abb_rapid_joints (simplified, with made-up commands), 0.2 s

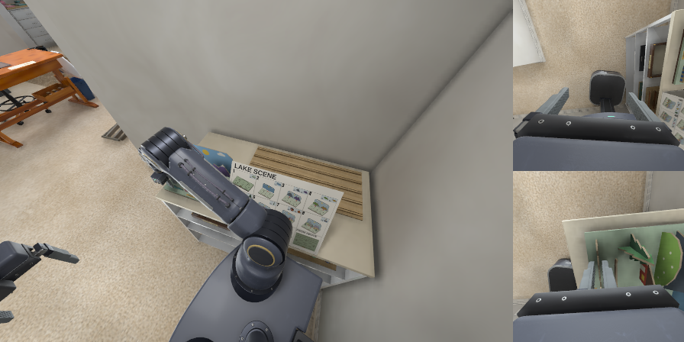R joints -9 65 -30 61 9 55 159, 619 -248 881, 0 0 -100, 21 -98 0, 13. L joints -30 16 -12 96 -16 76 23, 420 151 1153, 0 0 -100, 0 -100 0, 110. Torso joints 582. Base. Head -58 52. Camera 14 -64 1589, 33 -53 -79, -85 -53 0
T_ROB_R: MoveAbsJ [-8.8,65.1,-30.2,61.5,8.8,55.3,158.5], v10, fine, tool0;
T_ROB_R: g_MoveTo 13.1;
T_ROB_L: MoveAbsJ [-29.8,15.8,-11.8,95.9,-16.4,75.7,23.3], v10, fine, tool0;
T_ROB_L: g_MoveTo 110.0;
Set_torso [581.6];
Set_base [0.0,0.0,0.0];
Set_head [-57.9,51.7];

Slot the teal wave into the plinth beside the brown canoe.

T_ROB_R: MoveAbsJ [-11.9,61.3,-31.2,62.8,8.4,58.5,159.7], v300, fine, tool0;
